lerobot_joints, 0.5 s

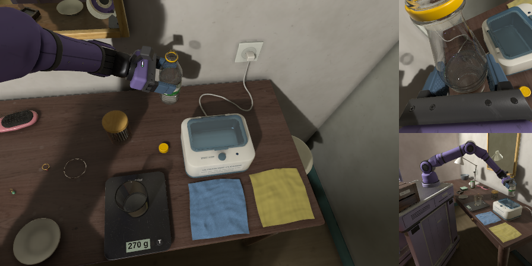R joints 72 66 11 72 -97 65 -38, 422 -881 194, -63 -67 -39, -67 73 -15, 62. Camera 61 -540 739, 29 -42 -86, -75 -66 7
{"j1.pos": 71.5, "j2.pos": 65.7, "j3.pos": 10.6, "j4.pos": 72.4, "j5.pos": -97.0, "j6.pos": 64.6, "j7.pos": -37.9, "grip.pos": 66}

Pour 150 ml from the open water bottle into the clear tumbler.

{"j1.pos": 73.9, "j2.pos": 59.5, "j3.pos": 13.3, "j4.pos": 82.2, "j5.pos": -94.0, "j6.pos": 65.0, "j7.pos": -16.6, "grip.pos": 64}
